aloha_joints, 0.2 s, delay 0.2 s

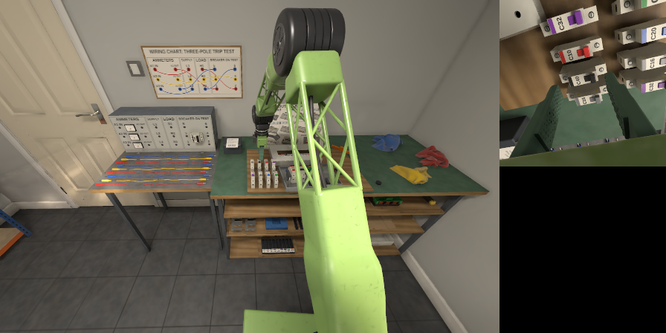R joints -13 38 98 0 44 99, 852 185 114, 0 0 -100, -100 -8 1, 55. Torso joints 581. Base. Head 3 38. Camera 26 200 694, 78 4 -62, 6 -100 0
[-0.230, 0.665, 1.710, -0.003, 0.772, 1.720, 0.53, 0.581, 0.000, 0.000, 0.000, 0.056, 0.671]

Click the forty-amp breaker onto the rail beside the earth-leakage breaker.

[-0.233, 0.677, 1.716, 0.002, 0.750, 1.720, 0.53, 0.581, 0.000, 0.000, 0.000, 0.055, 0.671]
